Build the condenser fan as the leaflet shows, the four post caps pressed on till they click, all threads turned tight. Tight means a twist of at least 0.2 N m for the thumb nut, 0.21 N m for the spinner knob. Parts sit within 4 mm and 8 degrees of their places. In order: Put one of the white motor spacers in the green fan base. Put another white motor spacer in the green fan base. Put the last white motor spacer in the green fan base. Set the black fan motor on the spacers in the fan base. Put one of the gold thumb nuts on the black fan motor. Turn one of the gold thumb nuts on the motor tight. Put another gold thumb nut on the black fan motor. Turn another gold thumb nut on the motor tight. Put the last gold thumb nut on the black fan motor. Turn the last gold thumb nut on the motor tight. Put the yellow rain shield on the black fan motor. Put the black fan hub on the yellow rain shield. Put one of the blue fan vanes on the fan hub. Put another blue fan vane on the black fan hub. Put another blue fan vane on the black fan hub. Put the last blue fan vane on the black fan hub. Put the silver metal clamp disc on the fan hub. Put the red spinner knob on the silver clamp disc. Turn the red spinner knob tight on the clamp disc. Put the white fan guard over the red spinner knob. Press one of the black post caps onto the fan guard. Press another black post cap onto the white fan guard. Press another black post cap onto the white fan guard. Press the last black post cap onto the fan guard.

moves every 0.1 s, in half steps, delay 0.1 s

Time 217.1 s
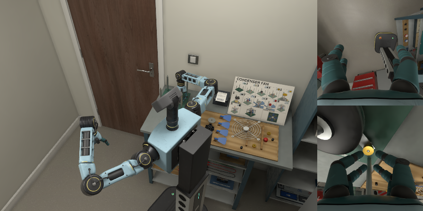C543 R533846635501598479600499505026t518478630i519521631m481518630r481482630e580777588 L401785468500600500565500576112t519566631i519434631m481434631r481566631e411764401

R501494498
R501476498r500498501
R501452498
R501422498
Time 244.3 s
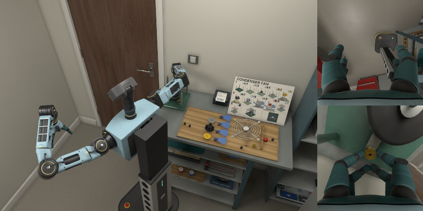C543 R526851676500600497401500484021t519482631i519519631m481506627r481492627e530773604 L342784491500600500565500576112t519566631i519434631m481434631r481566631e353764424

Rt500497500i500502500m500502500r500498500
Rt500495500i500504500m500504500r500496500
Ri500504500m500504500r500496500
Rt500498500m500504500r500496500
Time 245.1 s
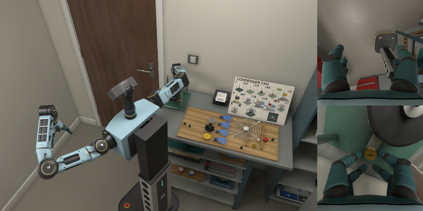C543 R526851676500600497401500484030t519477631i519523631m481516629r481483629e530773604 L342784491500600500565500576112t519566631i519434631m481434631r481566631e353764424

R503500499500524500500r500494501
R505502498496528500500
R505502498494530500500t500498500i500502500m500504501r500497501
R505504498492530499500r500497500
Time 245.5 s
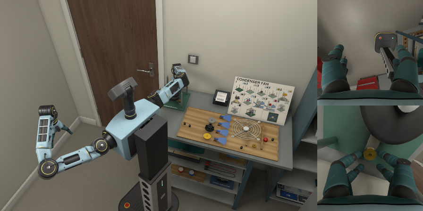C543 R527852676499600496400499497033t519475631i519524631m481523631r481476631e530773605 L342784491500600500565500576112t519566631i519434631m481434631r481566631e353764424

R505502498494524500500
Rm500501500
hold
R501498498
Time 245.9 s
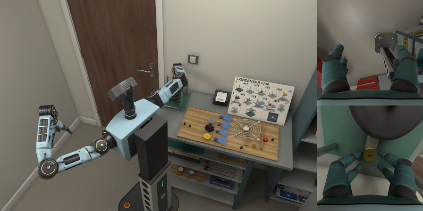C543 R527852676499600493400500509036t519474631i519526631m481526631r481474631e528774606 L342784491500600500565500576112t519566631i519434631m481434631r481566631e353764424

hold
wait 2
R512500481490500498500
R521500470484500496500
R522498483493500495500
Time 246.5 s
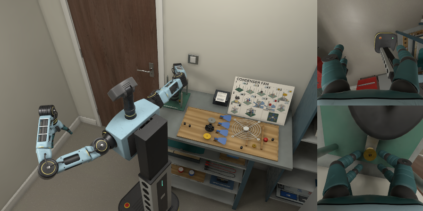C543 R528852674499600490400500509036t519474631i519526631m481526631r481474631e528775607 L342784491500600500565500576112t519566631i519434631m481434631r481566631e353764424

R516496509509500495500
R509494532521500496500
R503494540527500498500
R482496534523500503500i500494499
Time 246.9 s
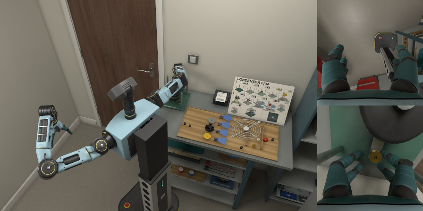C543 R530852676502600494400503509041t519474631i519531632m481526631r481474631e528774606 L342785491500600500565500576112t519566631i519434631m481434631r481566631e353764424

R458498519511500509500i500493499
R457498495496500509500i500497500
R470500473484500508500i500499500
R487502458476500505500i500501500
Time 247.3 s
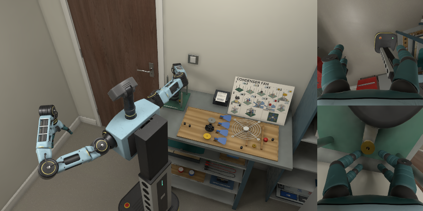C543 R525852679498600499400499510035t519474631i519525631m481526631r481474631e528774606 L342784491500600500565500576112t519566631i519434631m481434631r481566631e353764424

R495504453472500504500
R518502460477500497500t500504499
R542498476489498491500
R543496500504498491500
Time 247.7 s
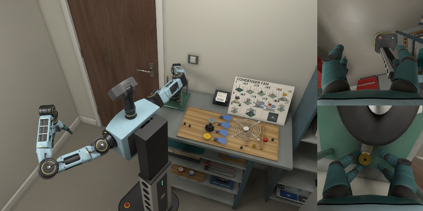C543 R526853672498599486400499510036t518473631i519526631m481526631r481474631e527775607 L342784491500600500565500576112t519566631i519434631m481434631r481566631e353764424

R530494523516500492500
R515494537526500495500
R507494542529500497500
R482496534523500503500
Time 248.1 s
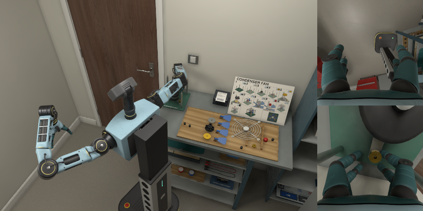C543 R530852676502600494400502509040t518474631i519530632m481526631r481474631e528774606 L342785491500600500565500576112t519566631i519434631m481434631r481566631e353764424

R459498520511500509500i500494499
R457498495496500509500i500497500
R470500473484500508500i500499500
R485500457474500505500
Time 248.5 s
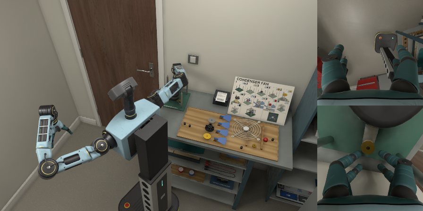C543 R525852679498600499400498509035t518474631i519525631m481526631r481474631e528774606 L342784491500600500565500576112t519566631i519434631m481434631r481566631e353764424

R495502453472500504500t501500500
R518502460479500498500t501503500
R542500476489500491500t501504500
R543496500504500491500
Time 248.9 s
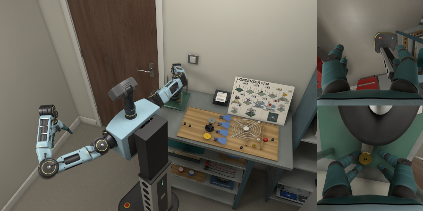C543 R526853672498599486400499509036t519473631i519525631m481526631r481474631e527775607 L342784491500600500565500576112t519566631i519434631m481434631r481566631e353764424

R530496523516500493500
R515494537526500495500
R507494542529500497500t500499500e513498490 Le500498500
R482494534523500503500
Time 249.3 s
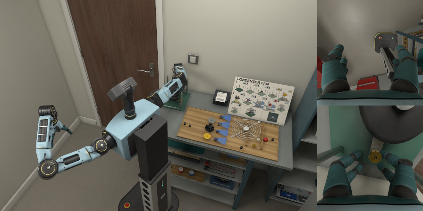C543 R530852676502600494400502509040t519475631i519530632m481526631r481474631e528774606 L342785491500600500565500576112t519566631i519434631m481434631r481566631e353764424

R458496519512500507500i500494499
R457500495496500509500i500497500
R470502473484500507500i500499500
R487502458474500505500
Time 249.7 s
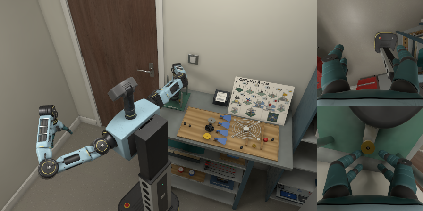C543 R525852679498600499400499509036t519474631i519525631m481526631r481474631e528775606 L342784491500600500565500576112t519566631i519434631m481434631r481566631e353764424

R495502453472500504500
R518500460479500498500t500504499
R542498476488500493500t500505499
R545496501504500491500
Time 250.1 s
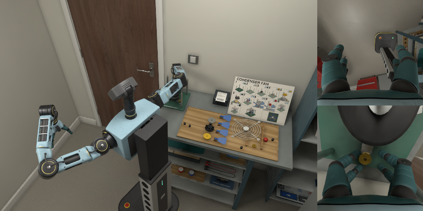C543 R526853672498599486400499509036t519473631i519525631m481526631r481474631e528775607 L342784491500600500565500576112t519566631i519434631m481434631r481566631e353764424

R530496523516500493500t500501500
R515494538526500495500t500499500
R506494543529500497500
R482496534523500503500
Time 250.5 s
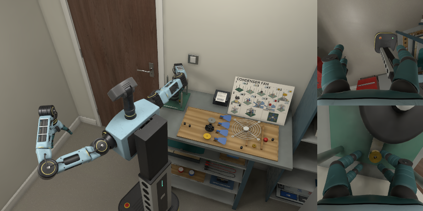C543 R530852676501600494400502509040t519475631i519530632m481526631r481474631e528775606 L342785491500600500565500576112t519566631i519434631m481434631r481566631e353764423

R459498520512500507500i500494499
R457500493496500509500i500498499
R470500473484500507500
R485500457476500505500
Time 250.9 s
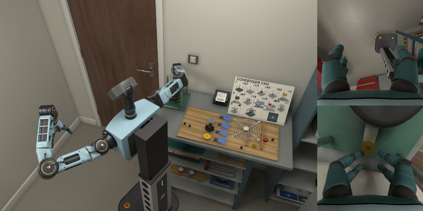C543 R525852679498600499400498509035t519474631i519525631m481526631r481474631e528775606 L342784491500600500565500576112t519566631i519434631m481434631r481566631e353764424

R495502453472500504500i500501500
R520502461477500497500t500504500
R542500476489500491500
R542496502504500491500
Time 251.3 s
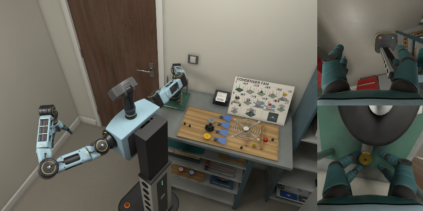C543 R526853672498599486400499509037t518473631i519526631m481526631r481474631e527775607 L342784491500600500565500576112t519566631i519434631m481434631r481566631e353764424

R530494523517500494500
R515494538526500495500
R507494542529500497500t500499500i500498500
R482496534523500503500i500495500
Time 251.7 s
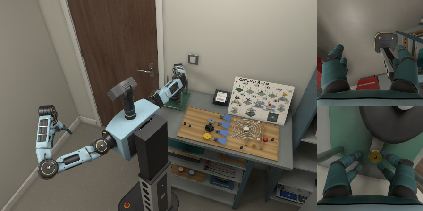C543 R530852676502600494400502509040t518475631i519531631m481526631r481474631e528774606 L342785491500600500565500576112t519566631i519434631m481434631r481566631e353764423

R458496519512500507500i500494500
R455498494496500509500i500497500
R470500473484500507500i500499500
R487502458474500505500i500501500
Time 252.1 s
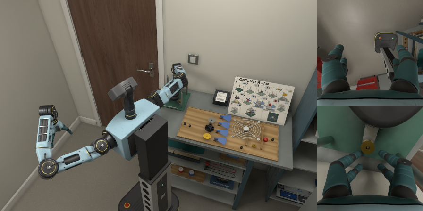C543 R525852679498600499400499509036t518474631i519525631m481526631r481474631e528774606 L342784491500600500565500576112t519566631i519434631m481434631r481566631e353764424

R497502454472500504500
R520502461477500497500t501504499
R542500476488500493500t501505499
R543496500504500491500
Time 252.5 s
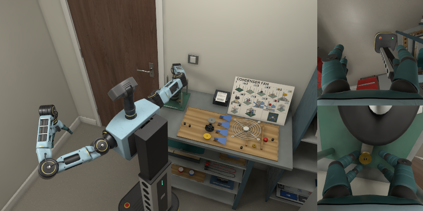C543 R526853672498599486400499509037t518473631i519526631m481526631r481474631e527775607 L342784491500600500565500576112t519566631i519434631m481434631r481566631e353764424

R530496523517500494500t500501500
R515494537526500495500t500499500
R507494542529500497500
R482494534523500503500i500495499
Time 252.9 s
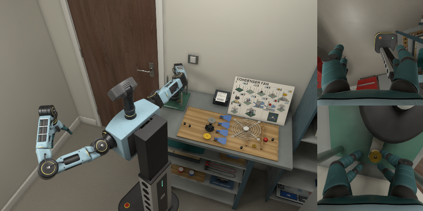C543 R530852676501600494400502509040t519475631i519531632m481526631r481474631e528774606 L342785491500600500565500576112t519566631i519434631m481434631r481566631e353764423

R458496519512500507500i500494499
R457498495496500509500i500497499
R470500473484500507500i500499500
R487502458474500505500
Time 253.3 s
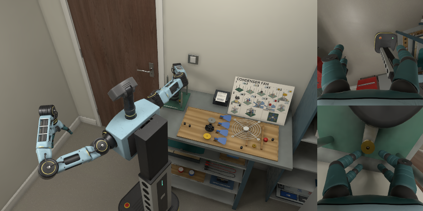C543 R525852679498600499400498509036t519474631i519525631m481526631r481474631e528774606 L342784491500600500565500576112t519566631i519434631m481434631r481566631e353764424

R493504454472500504500t500501500
R494502463479500504500t500504500
hold
R496498490t500504500
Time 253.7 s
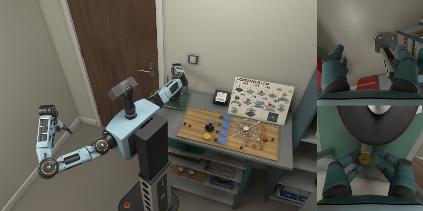C543 R524853673496599486400498510037t518473631i519526631m481526631r481474631e527775607 L343784491500600500565500576112t519566631i519434631m481434631r481566631e353764424

hold
Rt500501500
hold
R515498495500500496500
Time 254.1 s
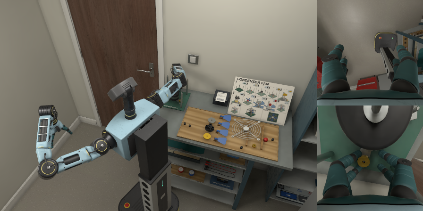C543 R523853672496599485400497510035t518474631i519526631m481526631r481474631e527775607 L342784491500600500565500576112t519566631i519434631m481434631r481566631e353764424

R539498494499500491500
R549498501505500489500t500499500
R540496518515500491500t500499500
R523494533524500495500
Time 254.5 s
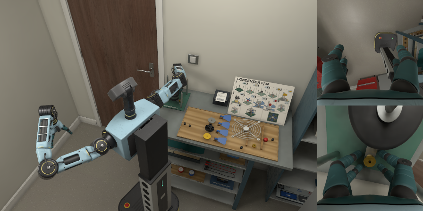C543 R529853672500599486400501510035t518475631i519526631m481526631r481474631e528775607 L342785491500600500565500576112t519566631i519434631m481434631r481566631e353764424

R511492541529498497500
R495494539526500500500
R469496528517500505500i500494499
R454500507505500509500
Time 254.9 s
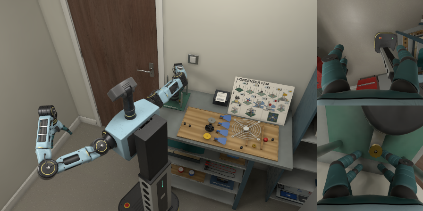C543 R530852679502600499400502509038t518474631i519528631m481526631r481474631e529774606 L342785491500600500565500576112t519566631i519434631m481434631r481566631e353764424

R462500482490500509500i500499500
R478500463478500506500
R490502455472500504500
R507502455474500500500
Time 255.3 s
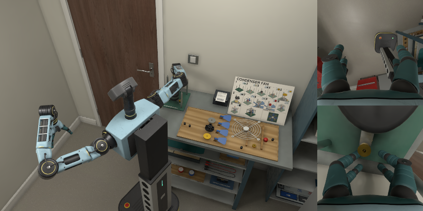C543 R525852677498600494400498509039t518471632i519526631m481526631r481474631e528774607 L342784491500600500565500576112t519566631i519434631m481434631r481566631e353764424

R533500466483500495500t501504499
R544498488495500491500t501504499
R536496513510500491500t500501500
R521496532522500494500
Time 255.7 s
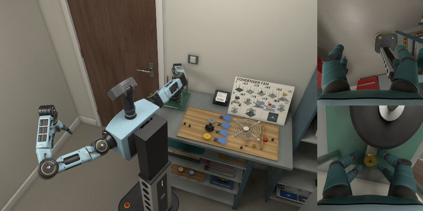C543 R529852672500599486400501509035t519474631i519526631m481526631r481474631e527775607 L342785491500600500565500576112t519566631i519434631m481434631r481566631e353764424

R511494541530500495500
R495494539526500500500
R469496528519500506500i500494499
R454498507504500510500
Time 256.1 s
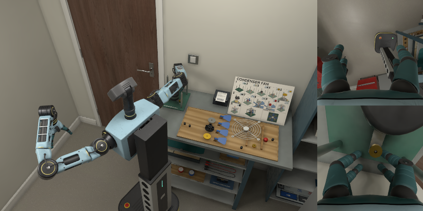C543 R530852679502600499400502510038t519474631i519528632m481526631r481474631e528774606 L342785491500600500565500576112t519566631i519434631m481434631r481566631e353764423

R464500483490500509500i500499500
R478500463478500506500
R490502455472500504500
R507502455474500500500
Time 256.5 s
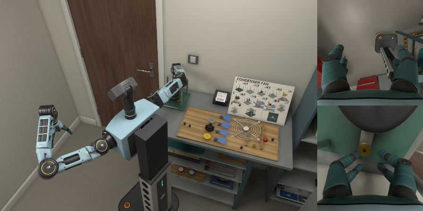C543 R525852677498600494400498510039t518471632i519526631m481526631r481474631e528774607 L342784491500600500565500576112t519566631i519434631m481434631r481566631e353764424

R533500466483500495500t501504499
R544498488495500491500t501504499
R536496513512500492500t500501500
R521494532522500494500
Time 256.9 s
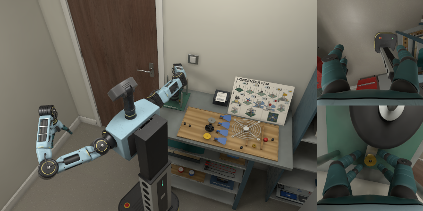C543 R529852672500599486400501510035t519474631i519526631m481526631r481474631e527775607 L342785491500600500565500576112t519566631i519434631m481434631r481566631e353764424

R511494541528500494500e513498490 Le500498500
R495494539526500500500
R469496528519500506500i500494499
R457498506504500510500
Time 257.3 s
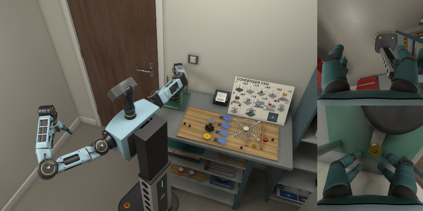C543 R530852679502600499400502510038t519474631i519528632m481526631r481474631e529774606 L342784491500600500565500576112t519566631i519434631m481434631r481566631e353764423

R464500481490500509500i500498499
R478502463478500506500
R488502454472500504500i500501500
R507502457474500500500
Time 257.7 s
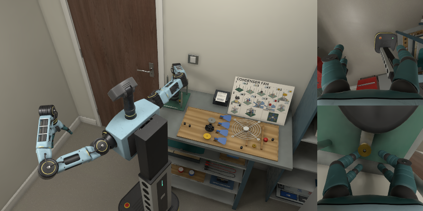C543 R525852676497600494400498510038t518471632i519525631m481526631r481474631e528775606 L342784491500600500565500576112t519566631i519434631m481434631r481566631e353764424

R533500468483500495500
R544498488495500491500t501504499
R536496513510500491500t500501500
R522496531522500494500
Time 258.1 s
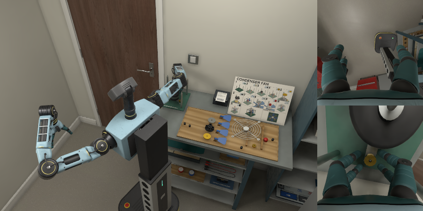C543 R529852672500599486400501510035t519474631i519526631m481526631r481474631e527775607 L342785491500600500565500576112t519566631i519434631m481434631r481566631e353764423

R511494541530500495500
R495494539526500500500i500496499
R469496528519500506500i500494499
R454498507504500510500
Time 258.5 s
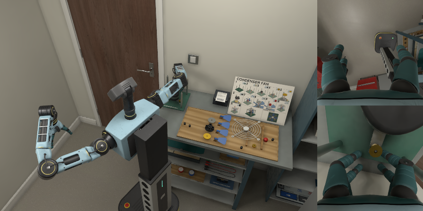C543 R530852679502600499401502510037t518474631i519528631m481526631r481474631e529774606 L342785491500600500565500576112t519566631i519434631m481434631r481566631e353764423

R464500483490500509500i500499500
R478500463478500506500
R491502453472500504500
R507502455474500500500
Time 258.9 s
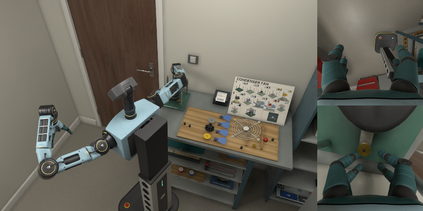C543 R525852677497600494400498510038t518471632i519526631m481526631r481474631e528775607 L342784491500600500565500576112t519566631i519434631m481434631r481566631e353764424

R533500466483500495500t501504499
R544498488496498490500t501504499
R536496513510498491500t500501499
R521496532522500494500
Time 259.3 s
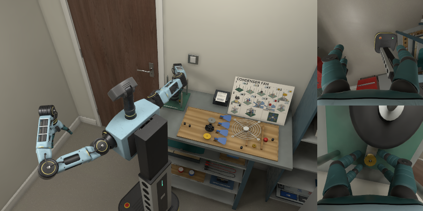C543 R529852672500599486400502509035t519475631i519526631m481526631r481474631e528775607 L342785491500600500565500576112t519566631i519434631m481434631r481566631e353764423

R511494541529500497500t500499500
R495494539526500500500
R469496528519500506500i500495499
R456498508505500509500i500496499
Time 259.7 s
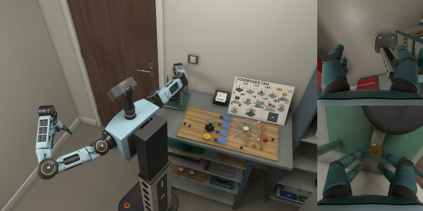C543 R530852679502600499400502509038t519474631i519528631m481526631r481474631e529774606 L342785491500600500565500576112t519566631i519434631m481434631r481566631e353764423

R464500483490500509500
R478500463478500506500i500499500
R491502453472500504500i500500501
R507502455474500500500
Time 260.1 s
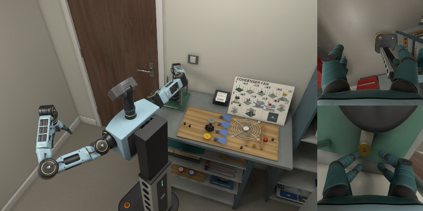C543 R525852677498600494400498509038t518471631i519525631m481526631r481474631e528775607 L342784491500600500565500576112t519566631i519434631m481434631r481566631e353764424

R533500466483500495500t500504500
R544498488495500491500t500504500
R536496513510500491500t500501500
R521496532522500494500
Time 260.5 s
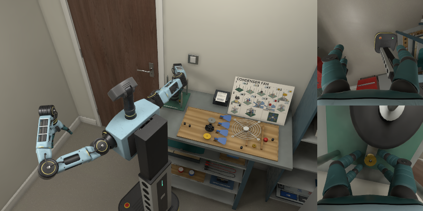C543 R529852672500599486400501509035t519475631i519526632m481526631r481474631e527775607 L342785491500600500565500576112t519566631i519434631m481434631r481566631e353764423

R511494541530500495500
R495494539526500500500i500496499
R469496528519500506500i500494498
R456498508504500510500
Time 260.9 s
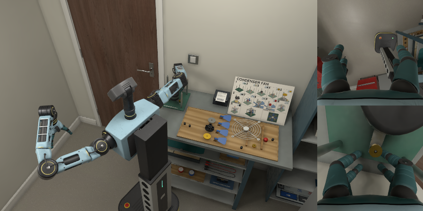C543 R530852679502600499400502509038t519474631i519528632m481526631r481474631e529774606 L342785491500600500565500576112t519566631i519434631m481434631r481566631e353764423

R464500483490500509500i500499499
R478500463478500506500
R490502455472500504500i500501501
R491502458475500503500
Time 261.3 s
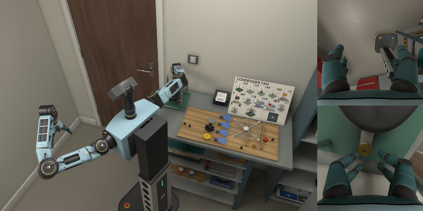C543 R525852677498600494400498509038t518471631i519525630m481526631r481474631e528775607 L342784491500600500565500576112t519566631i519434631m481434631r481566631e353764424

hold
R496498483491500501500t500504499
R499498493t500504499
hold
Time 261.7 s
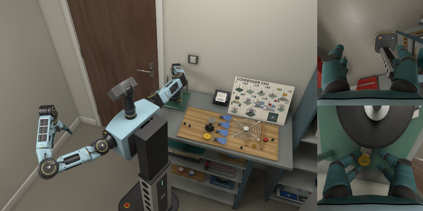C543 R524852672497599485400498510036t519474631i519526631m481526631r481474631e527775607 L342785491500600500565500576112t519566631i519434631m481434631r481566631e353764423

Rt500502500
R505498498
R526498495500500496500
R547498495502500490500
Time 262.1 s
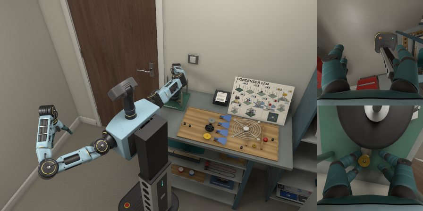C543 R524853672496599484400498510035t519475631i519526631m481526631r481474631e527775607 L342784491500600500565500576112t519566631i519434631m481434631r481566631e353764423

R546496508509500489500t500499500
R531494525520500493500t500498500
R515494538526500495500
R504494543529500497500i500497499
